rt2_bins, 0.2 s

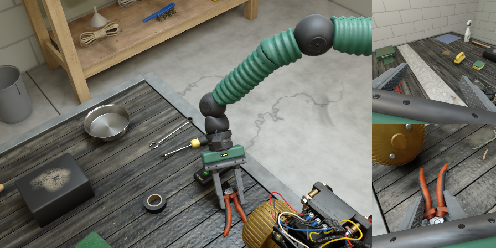R 593 -138 738, -2 68 -73, 100 3 0, 42. L 479 336 1102, 94 -5 -33, -15 -95 -28, 110. Base. Camera 750 493 1701, -7 -70 -71, -98 17 -8

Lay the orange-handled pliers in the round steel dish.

0 128 128 136 128 128 128 179 128 128 128 128 128 128 0 128 128 128
